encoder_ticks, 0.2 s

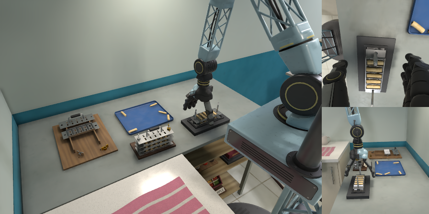R joints -3 36 -2 135 3 9 4, 502 9 900, -1 -1 -100, 100 -8 -1, 152, tips 0 -91 177, 30 91 178, 0 90 178, -30 90 178. Torso joints 608. Base. Camera -162 745 1590, 67 -49 -56, -58 -82 1
2016,2460,2030,3583,2078,2154,2088,152,0,-91,177,30,91,178,0,90,178,-30,90,178,608,0,0,2048

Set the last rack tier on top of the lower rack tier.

2015,2444,2029,3586,2078,2166,2089,149,0,-86,176,30,84,178,0,84,178,-30,83,178,608,0,0,2048
